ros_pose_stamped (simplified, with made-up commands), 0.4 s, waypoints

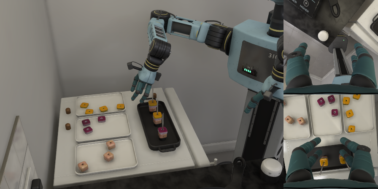R 453 -351 149, 31 -26 -91, -66 -75 -1, 47, tips 19 -32 131, 19 31 131, -19 32 131, -19 -32 131. L 399 164 284, 0 0 -100, 0 -100 0, 112, tips 19 66 131, 19 -66 131, -19 -66 131, -19 66 131. Base. Camera 1164 384 837, -59 -59 -56, -70 71 -1
right_pose: {position: {x: 0.4527, y: -0.3514, z: 0.1491}, orientation: {x: 0.915, y: -0.347, z: 0.194, w: 0.070}}
right_gripper: {position: 0.0467}
right_thumb: {thumb_x: 0.0186, thumb_y: -0.0317, thumb_z: 0.1314}
right_index: {index_x: 0.0186, index_y: 0.0312, index_z: 0.1313}
right_middle: {middle_x: -0.0186, middle_y: 0.0322, middle_z: 0.1309}
right_ring: {ring_x: -0.0186, ring_y: -0.0320, ring_z: 0.1312}
left_pose: {position: {x: 0.3985, y: 0.1641, z: 0.2838}, orientation: {x: -1.000, y: 0.000, z: 0.001, w: 0.000}}
left_gripper: {position: 0.1117}
left_thumb: {thumb_x: 0.0186, thumb_y: 0.0661, thumb_z: 0.1310}
left_index: {index_x: 0.0186, index_y: -0.0661, index_z: 0.1311}
left_middle: {middle_x: -0.0186, middle_y: -0.0661, middle_z: 0.1311}
left_ring: {ring_x: -0.0186, ring_y: 0.0661, ring_z: 0.1310}
base: {forward: 0.0000, left: 0.0000, turn_left: 0.000}

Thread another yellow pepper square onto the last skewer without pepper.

right_pose: {position: {x: 0.5120, y: -0.5128, z: 0.1031}, orientation: {x: 0.879, y: -0.428, z: 0.189, w: 0.093}}
right_gripper: {position: 0.0468}
right_index: {index_x: 0.0186, index_y: 0.0313, index_z: 0.1312}
right_middle: {middle_x: -0.0186, middle_y: 0.0317, middle_z: 0.1308}
right_ring: {ring_x: -0.0186, ring_y: -0.0316, ring_z: 0.1319}
left_pose: {position: {x: 0.3988, y: 0.1636, z: 0.2836}, orientation: {x: -1.000, y: 0.000, z: 0.001, w: 0.000}}
base: {forward: 0.0001, left: -0.0001, turn_left: 0.000}
